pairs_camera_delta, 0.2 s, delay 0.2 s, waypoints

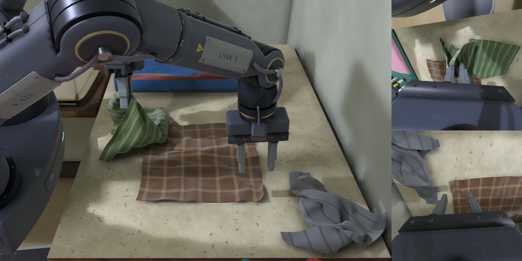R 121 68 806, 8 81 58, -100 6 5, 46. L -162 -65 940, 3 96 28, 18 -28 94, 10. Base. Camera 611, 0 -81 -59

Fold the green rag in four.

R: position x=+0 y=+0 z=+0 rotation rx=+0.3 ry=+0.0 rz=+0.0 grip=+1 | L: position x=+2 y=-12 z=+8 rotation rx=-2.3 ry=-0.3 rz=-0.1 grip=-4 | base forward=+0 left=+0 turn_left=+0.0
